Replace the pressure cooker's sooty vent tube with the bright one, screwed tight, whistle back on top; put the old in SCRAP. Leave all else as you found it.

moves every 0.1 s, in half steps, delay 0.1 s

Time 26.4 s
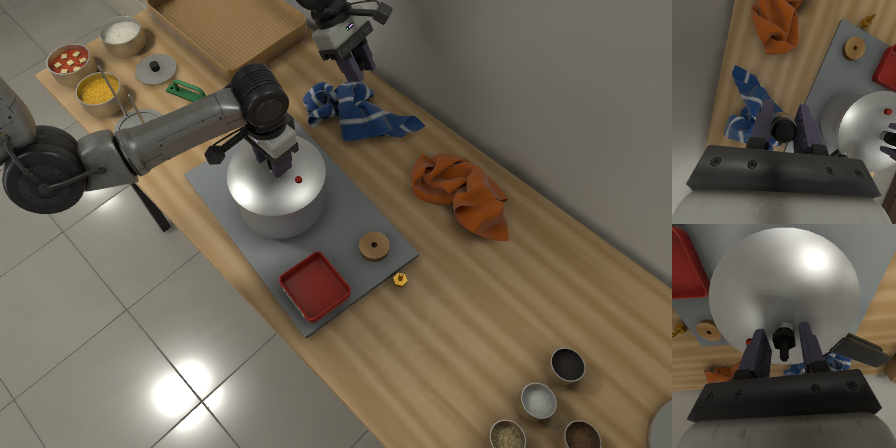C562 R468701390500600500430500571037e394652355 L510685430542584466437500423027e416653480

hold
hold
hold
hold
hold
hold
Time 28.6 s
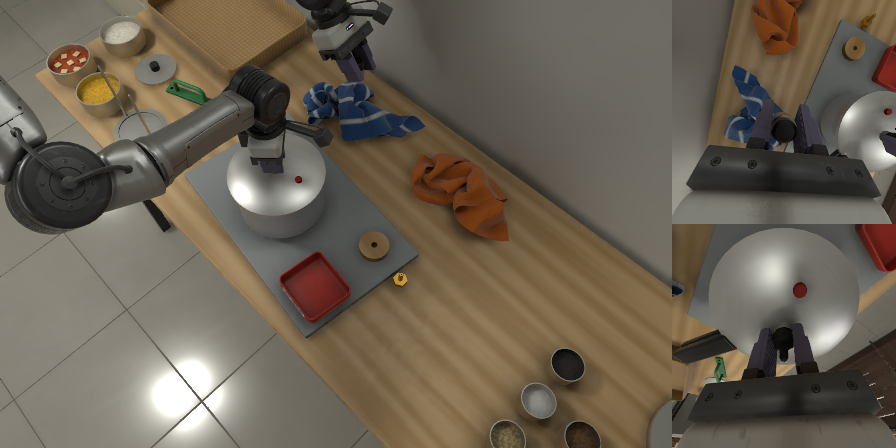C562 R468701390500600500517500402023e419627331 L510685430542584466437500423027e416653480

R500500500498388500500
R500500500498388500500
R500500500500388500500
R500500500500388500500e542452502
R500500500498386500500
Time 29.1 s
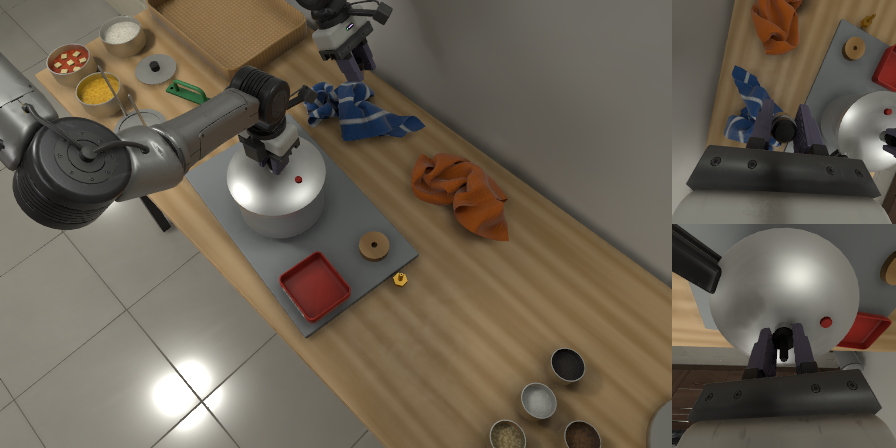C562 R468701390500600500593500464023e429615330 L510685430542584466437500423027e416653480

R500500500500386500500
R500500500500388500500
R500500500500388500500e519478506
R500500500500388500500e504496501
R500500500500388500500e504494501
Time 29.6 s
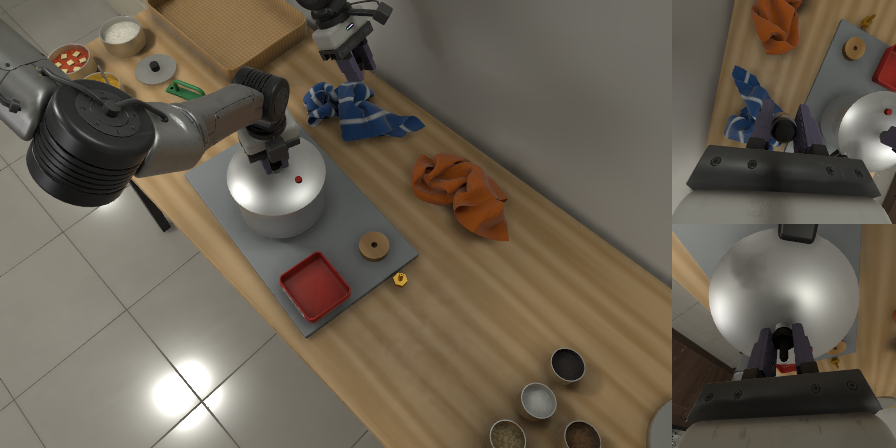C562 R468701390500600500579500562023e436607332 L510685430542584466437500423027e416653480

R500500500500386500500e500498500
R500500500500386500500e496504499
R500500500500388500500e502498500
R500500500500388500500e502498500
R500500500500390500500
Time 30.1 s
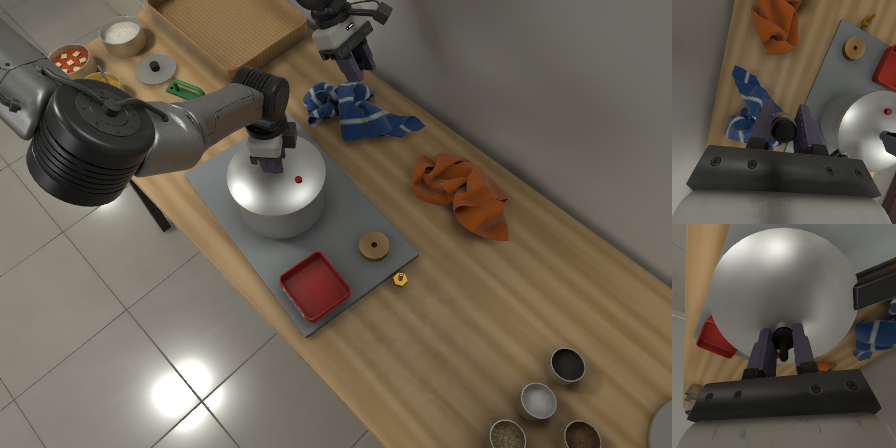C562 R468701390500600500487500599023e436607332 L510685430542584466437500423027e416653480

R500500500500404500500e517480507
R500500500500426500514
R500500500500458500500
hold
hold
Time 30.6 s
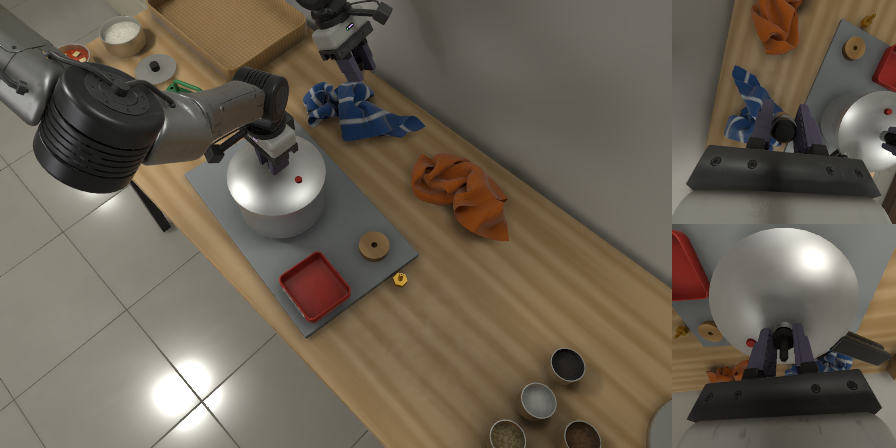C562 R468701390500600500429500571027e440603333 L510685430542584466437500423027e416653480

hold
hold
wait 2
R500500500500528500500
R500500500500558500500
R500500500500584500500
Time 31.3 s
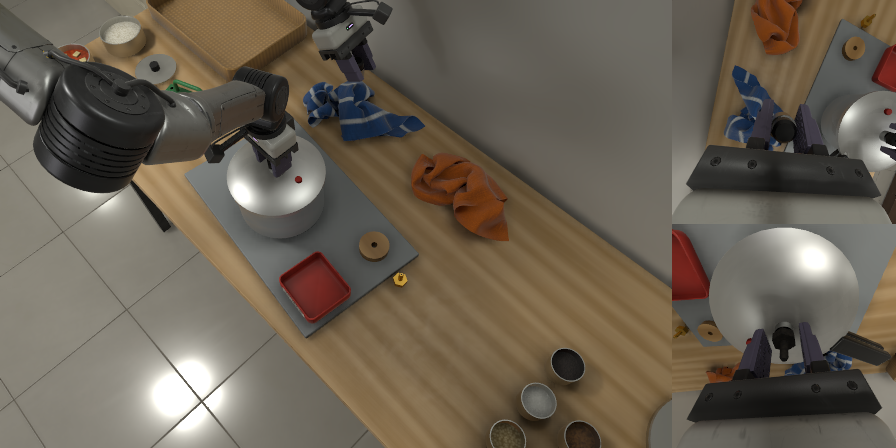C562 R468701390500600500440500580037e438605332 L510685430542584466437500423027e416653480

R500500500500602500500
R500500500500610500500
R500500500500612500500
R500500500500614498500
R500500500500614498500
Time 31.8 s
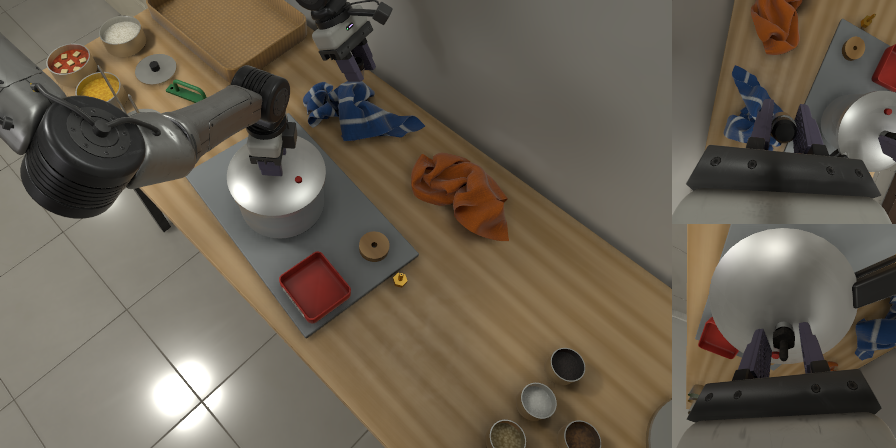C562 R468700390500600500520500598037e431613330 L510685430542584466437500423027e416653480

R500500500500612500500
R500500500500612500500
R500500500500612500500
R500500500500612500500
R500500500500612500500
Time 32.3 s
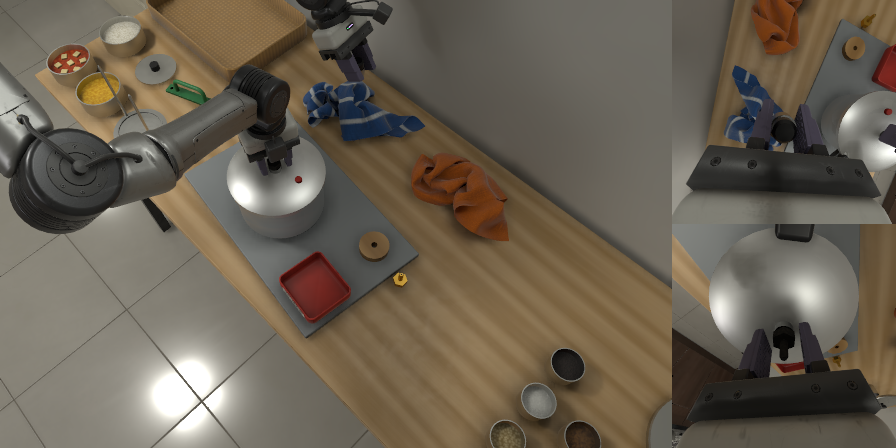C562 R468700390500600500594500533037e421624330 L510685430542584466437500423027e416653480

R500500500500612500500e455548520
R500500502500612500500
R500502502500612500500
R500500500498614500500
R500500500498612500500
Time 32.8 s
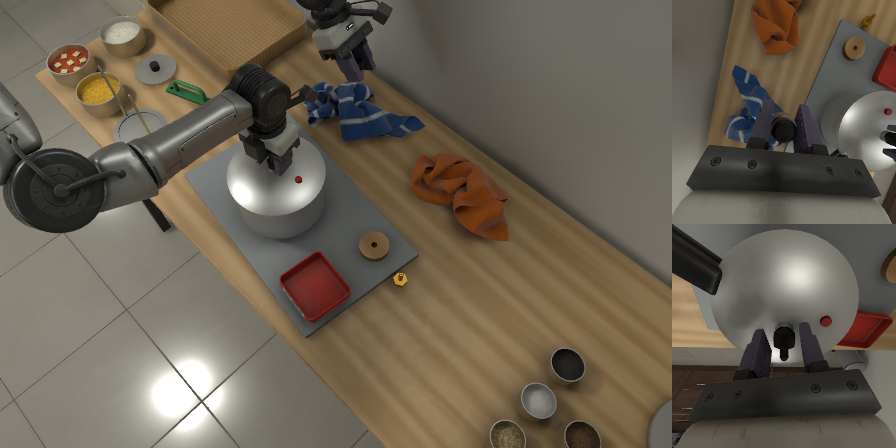C562 R468700390500600500570501428037e408638337 L510685430542584466437500423027e416653480

R500500500500612500500
R500500500500612498500
R500500500498612500500
R500500502500612500500e483520525
R502500502500612500500e494508509
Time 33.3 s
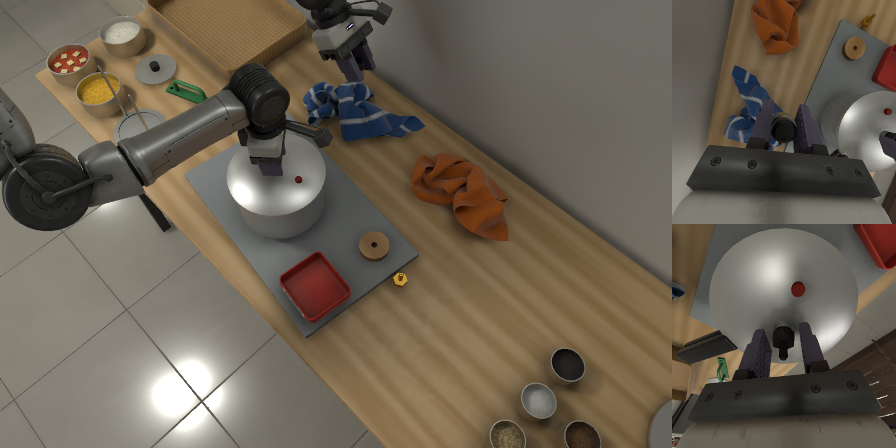C562 R468700390500600500484500401037e401646345 L509685430542584466437500423027e416653480

R501500496498612500500e498502502
R500500500500612500500e500500500
R500500502500614500500e503498496
R500498500500614500500e500500500
R500498500500612500500e491508513
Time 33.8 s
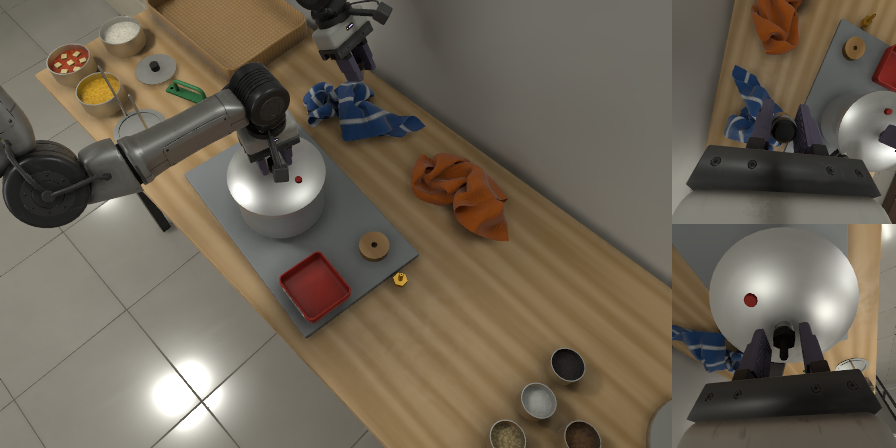C562 R468700390500600500404500473037e400647346 L510685430542584466437500423027e416653480

R500500500500612500500
R500502500500610500500
R500500502500594500500
R500500500500572500500
R500500500500540500500
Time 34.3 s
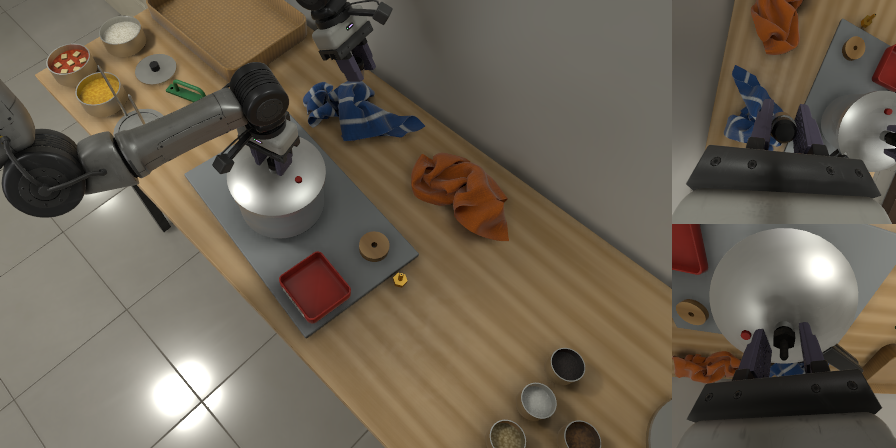C562 R468700390500600500418500557037e395652354 L509685430542584466437500423027e416653480

R500500500498514500500
hold
R500500500500500500463
hold
hold
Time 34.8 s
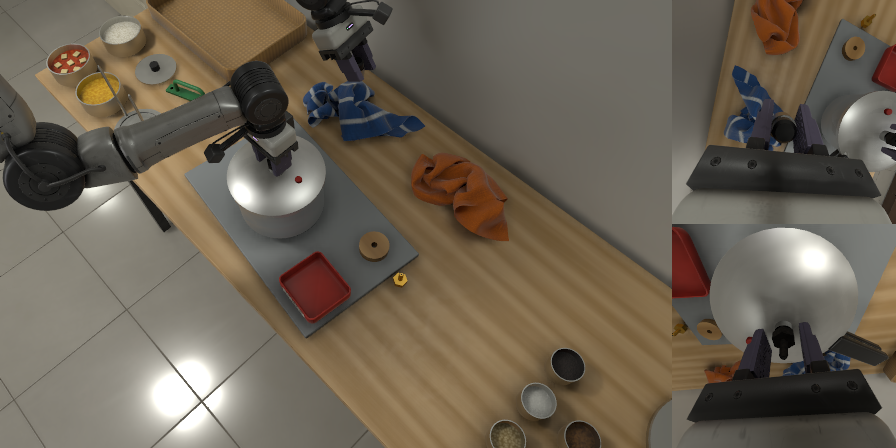C562 R468700390500600500430500571036e393653357 L510685430542584466437500423027e416653480

hold
R500500500
hold
hold
hold
R500500500500472500500
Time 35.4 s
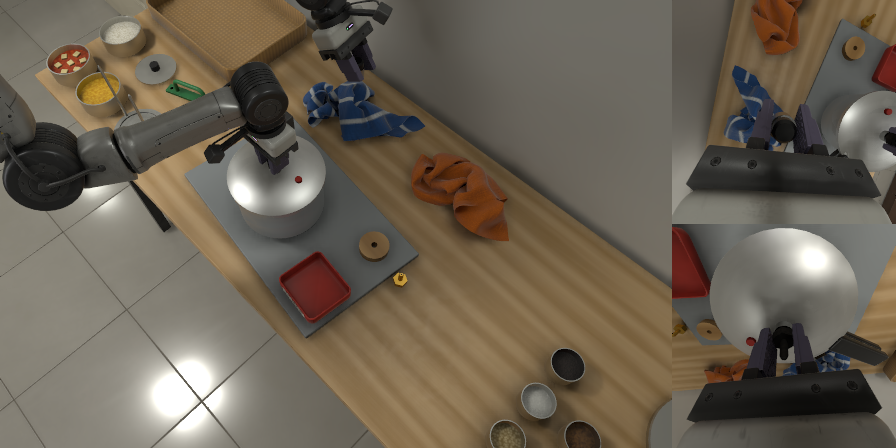C562 R468700390500600500430500571023e393653357 L510685430542584466437500423027e416653480

R500500500500442500500
R500500500500416500500
R500500500500398500500
R500500500500390500500
R500500500500388500500
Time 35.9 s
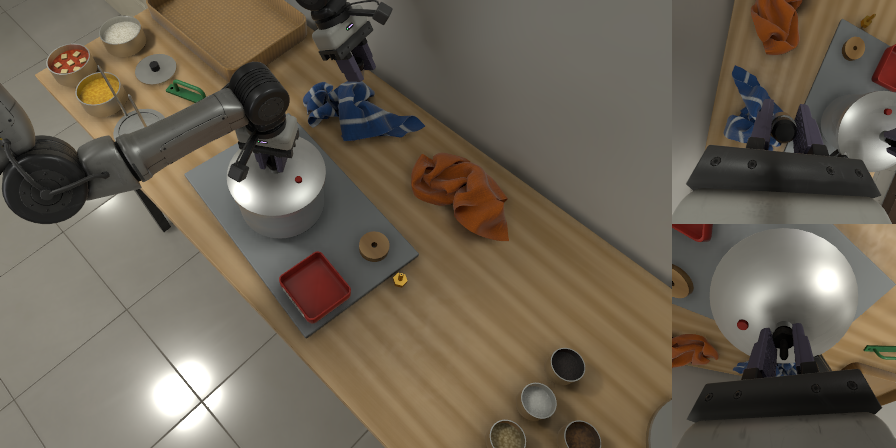C562 R468700390500600500400500502023e400647346 L510685430542584466437500423027e416653480

R500498500500388500500
R500498500500388500500
R500498500500388500500e542456462
R500498500500388500500
R500498500500388500500
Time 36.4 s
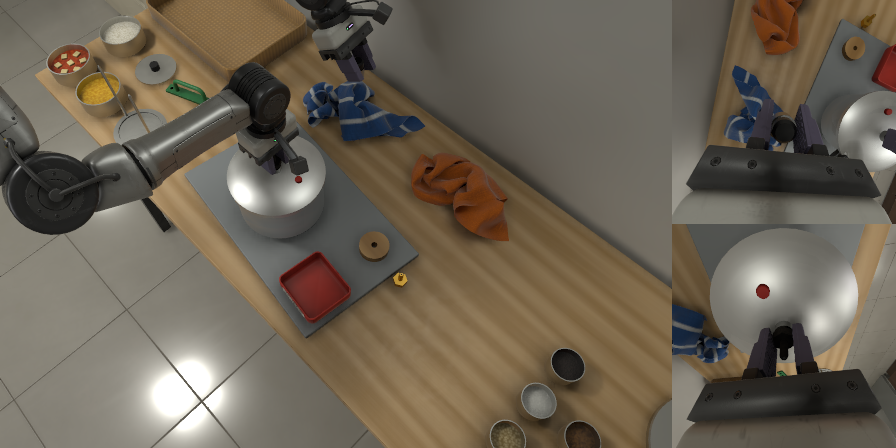C562 R468700390500600500447500415023e410637336 L510685430542584466437500423027e416653480

R500498500500388500500
R500498500500388500500
R500498500500388500500
R500498500500388500500
R500498500500388500500
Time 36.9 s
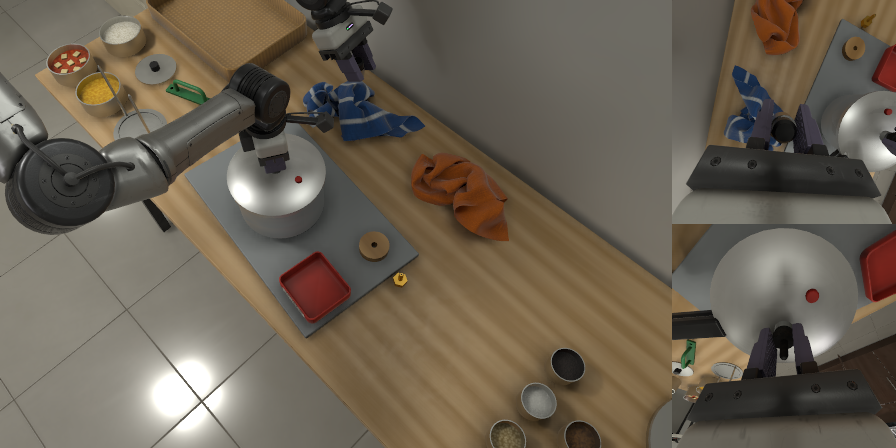C562 R468700390500600500536500407023e418628331 L510685430542584466437500423027e416653480

R500498500500388500500
R500498500500388500500
R500498500500388500500e543452498
R500498500500388500500
R500498500500388500500
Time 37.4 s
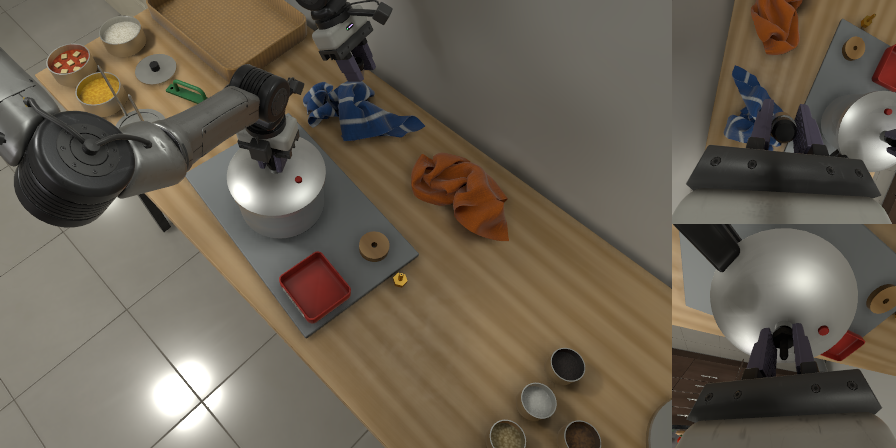C562 R468700390500600500600500492023e430614330 L510685430542584466437500423027e416653480

R500498500500388500500
R500498500500388500500
R500498500500388500500e521474506
R500498500500388500500e504494501
R500498500500388500500e502496500
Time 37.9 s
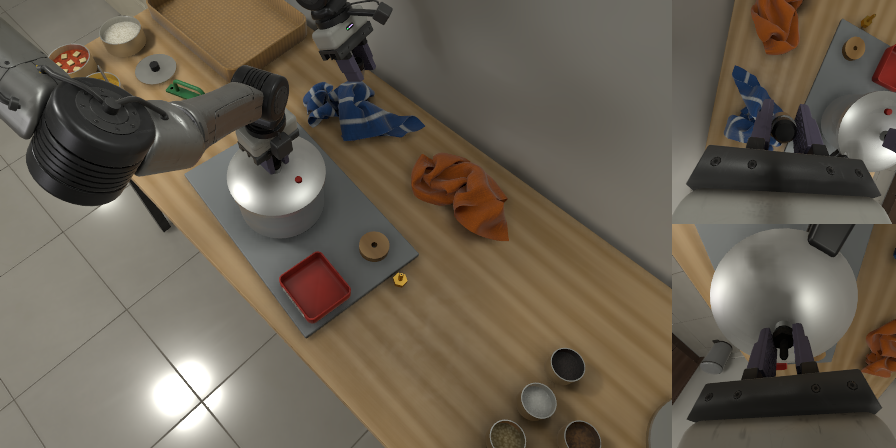C562 R468700390500600500566500575023e436606331 L510685430542584466437500423027e416653480

R500496500500388500500e500498500
R500496500500388500500e498502500
R500496500500388500500e504494501
R500496500500390500500
R500496500500406500500
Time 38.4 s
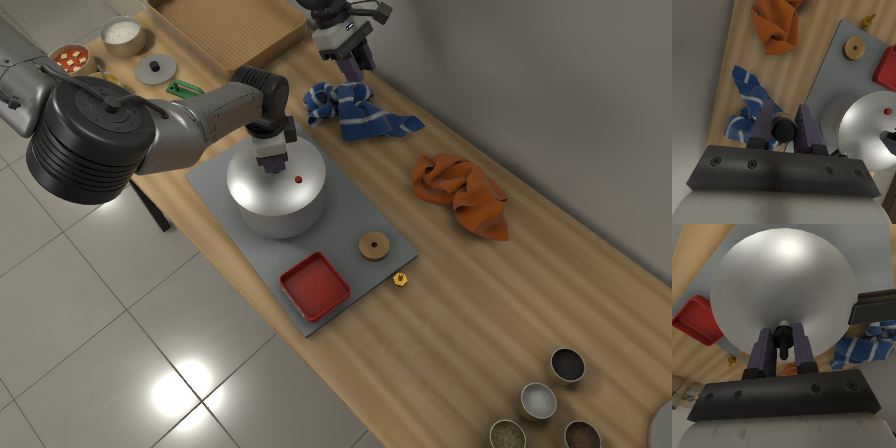C562 R468700390500600500470500596023e436606331 L510685430542584466437500423027e416653480

R500496500500426500500
R500496500500458500500
hold
hold
hold
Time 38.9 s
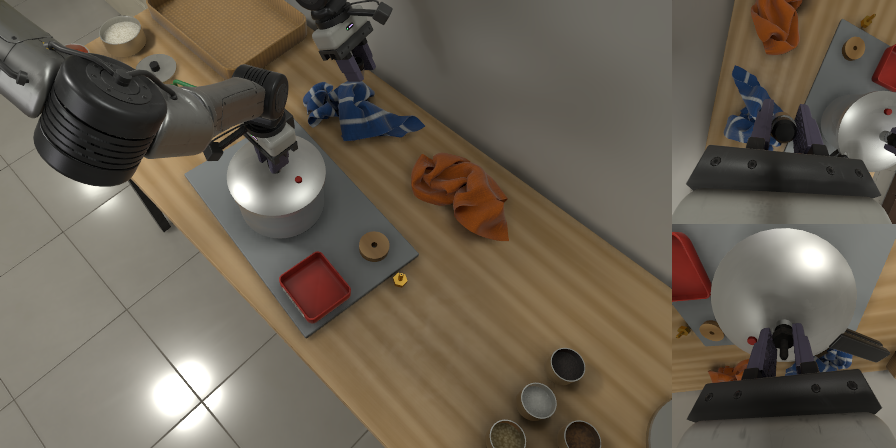C562 R468699390500600500432500573023e441601334 L510685430542584466437500423027e416653480

R500488500
R500476500
R502470498
R500474500
R500482500
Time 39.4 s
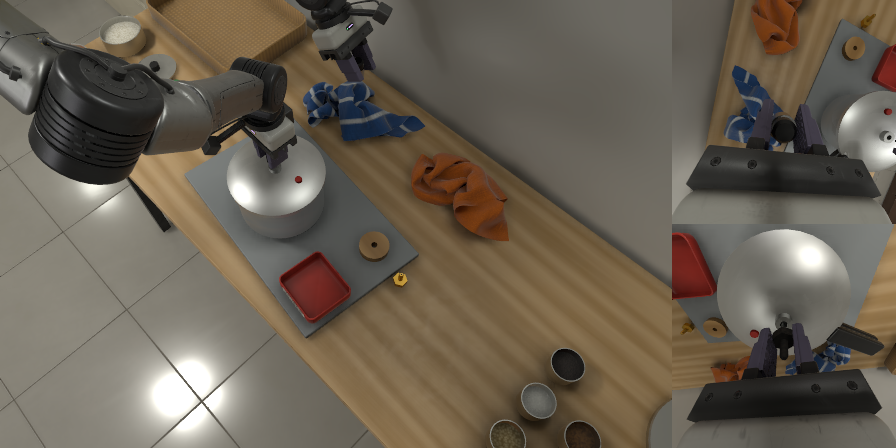C562 R468694390500600500432500574023e441597332 L510685430542584466437500423027e416653480

hold
hold
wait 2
Le510500522
Le513500529
hold
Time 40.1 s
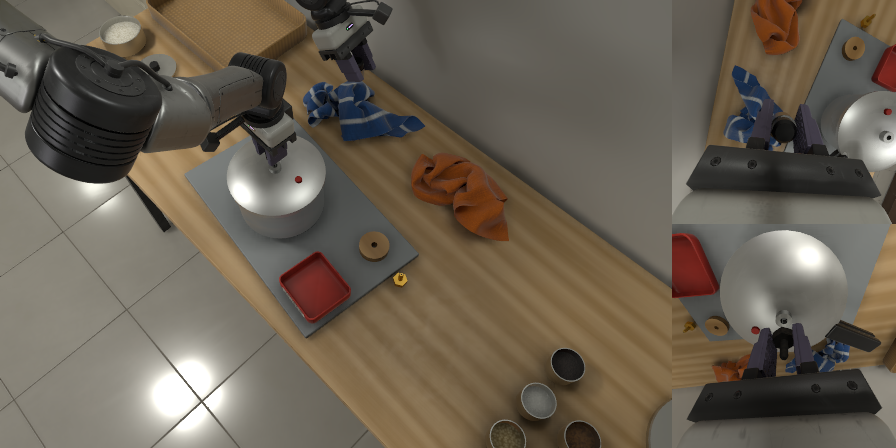C562 R468693390500600500432500574023e441596332 L510685430542584466437500423027e418653483

L500500498498500500500
hold
hold
hold
hold
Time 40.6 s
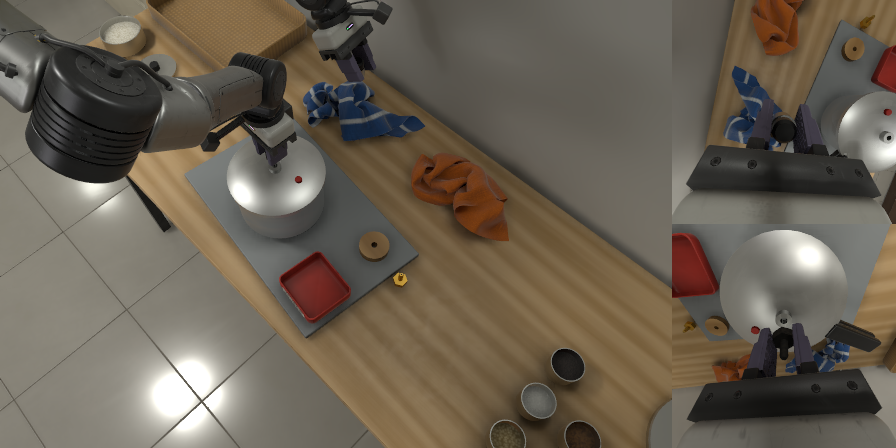C562 R468693390500600500432500574023e441596332 L510685430542584465437500423027e418653484

B504499500
B514499500
B528500500
B541500500
L503498496 B551499500
B558499500
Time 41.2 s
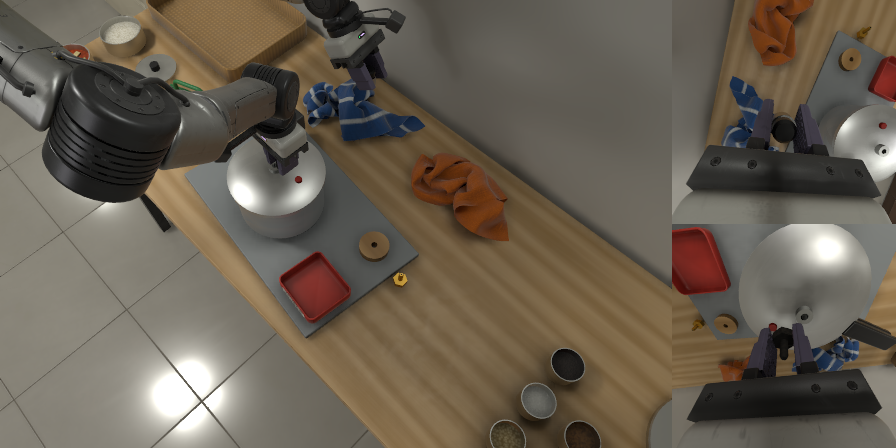C562 R475693383500600500432500574023e449596324 L517685423542584466437500423027e425653476

B563499500
B565499500
R500500498 B564499500
B559499499
B552499499
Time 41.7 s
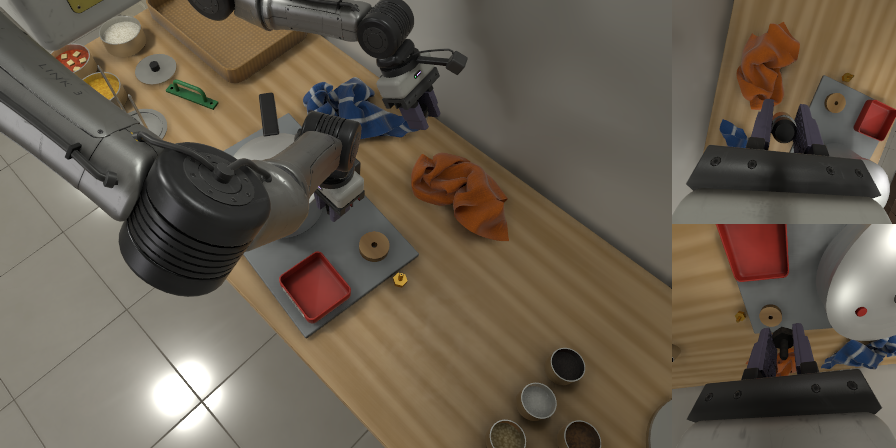C562 R501693357500600500432500574023e476596296 L542685397542584465437500423027e452652448

B543500500
B532500500
B519499500
hold
hold
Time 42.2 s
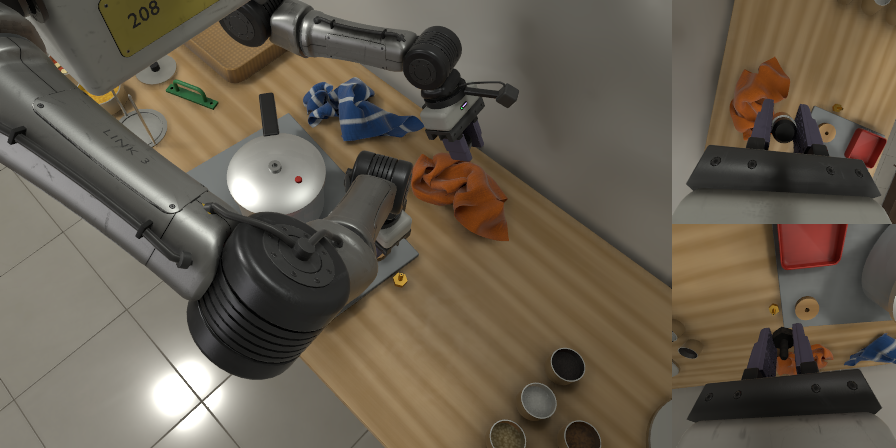C562 R513693344500600500433500574023e486596286 L555685384542584465437500423027e462653438

hold
hold
hold
hold
R490506498503502495500
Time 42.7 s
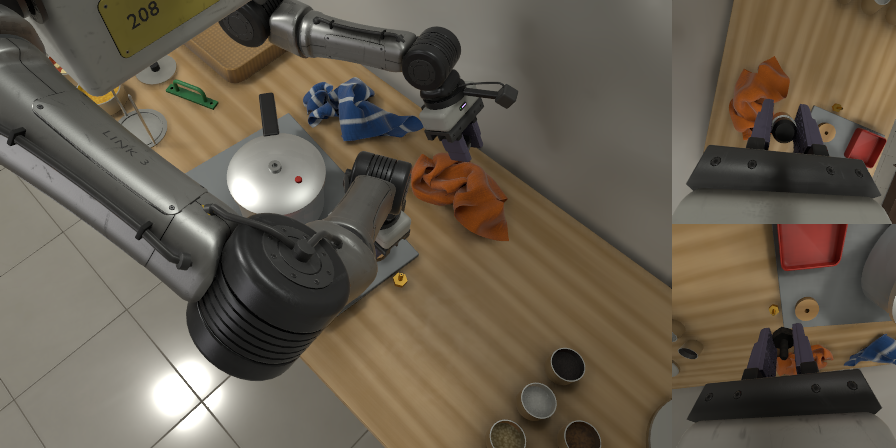C562 R512693344500600500432500574023e486596286 L554685384542584465437500423027e462652438

R476512495508504489500
R456524493513506484500
R445530491519508477500
R434536491522510472500e389578435
R433540491522510472500e348602435
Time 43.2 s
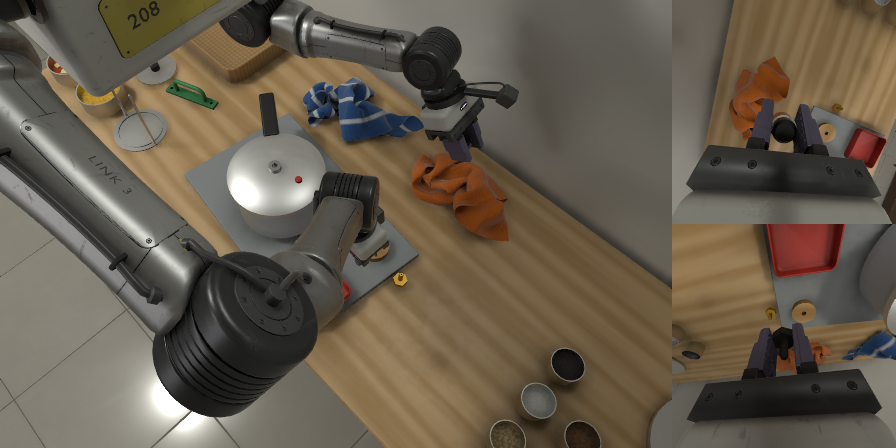C562 R503698343514598511436501577023e470607274 L554685384542584465437500423027e462652438

R438552492522510470500e323616457
R449564492522510470500e322610485
R464568495517508475500e325608520
R480566498512506482500e334602553
R488566498511506486500e360588570
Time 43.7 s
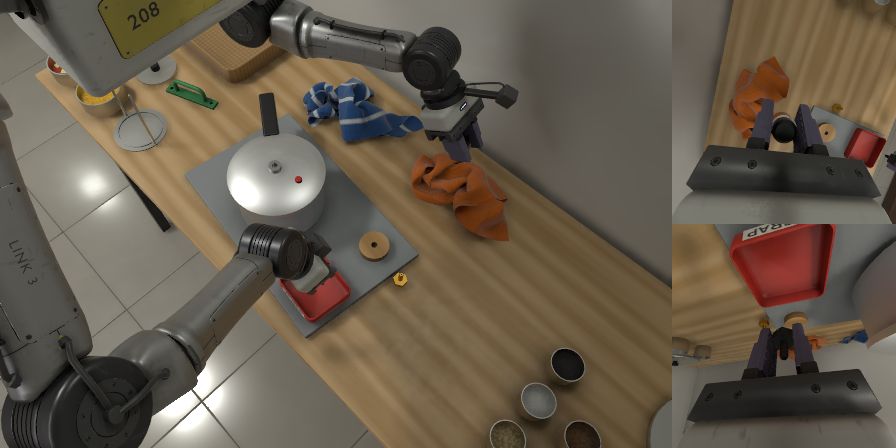C562 R490713341538589526443500582023e426635274 L554685384542584465437500423027e462652438

R489568494509506485500e396566569
R491568494507504485500e435548560
R496558497506502491500e471530545
R502544500503502495500e494518529
R504524501e503510515
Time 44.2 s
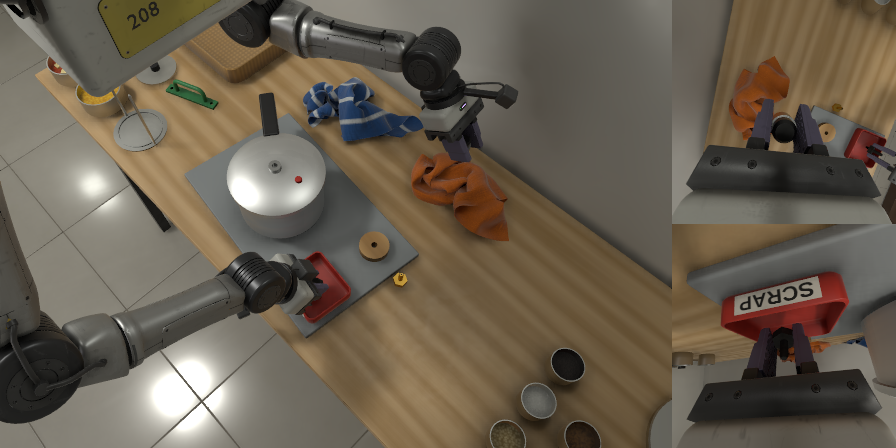C562 R487730340548582531446500584023e411646287 L554685384542584465437500423027e462652438

R500510500e503504507
Re502500500
hold
R502500500500500500514
hold
